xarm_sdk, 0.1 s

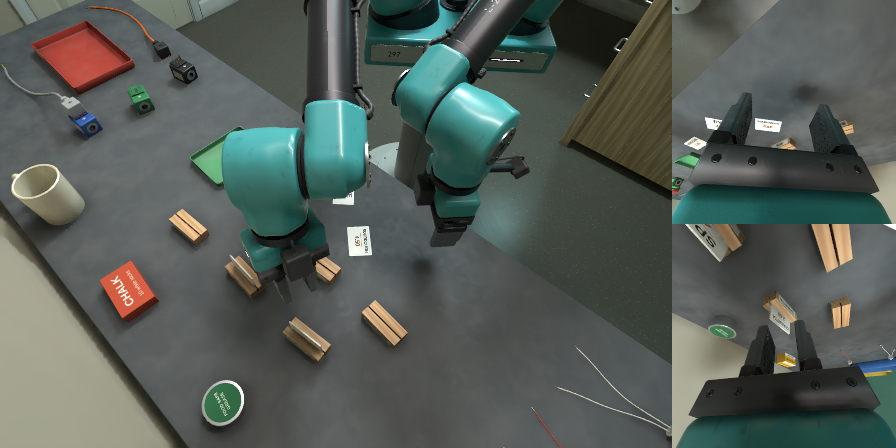R 868 -309 909, 26 12 -96, -55 84 -5, 28. L 729 -102 890, 0 0 -100, 99 15 0, 72. Camera 1085 -234 1412, -53 -5 -84, -9 100 0
right.set_servo_cartesian([867.7, -309.5, 909.2, -177.3, 16.6, -145.9])
right.set_gripper_position(251)
left.set_servo_cartesian([729.3, -101.8, 890.3, 179.9, 0.2, 98.4])
left.set_gripper_position(654)

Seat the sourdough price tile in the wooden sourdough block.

right.set_servo_cartesian([840.1, -321.7, 922.3, -192.2, 18.6, -162.1])
left.set_servo_cartesian([728.6, -159.0, 875.1, 179.8, 0.3, 98.4])
